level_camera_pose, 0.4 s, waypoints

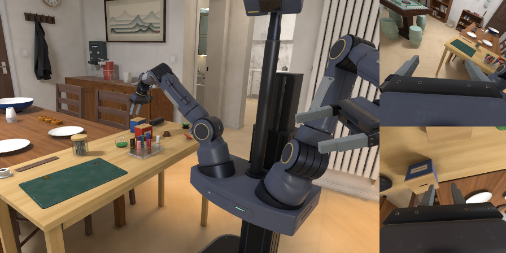R -329 354 1435, -34 94 9, -56 -13 -82, 38. L 249 134 450, -95 31 10, 5 -18 98, 110. Base. Camera 495, 1 29 96, 100 -4 0
R418589609466594509444487418038 L562533362405531510505482598110 B500500500

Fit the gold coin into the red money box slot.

R408587579465593489422464449038 L562534362405530510505482598110
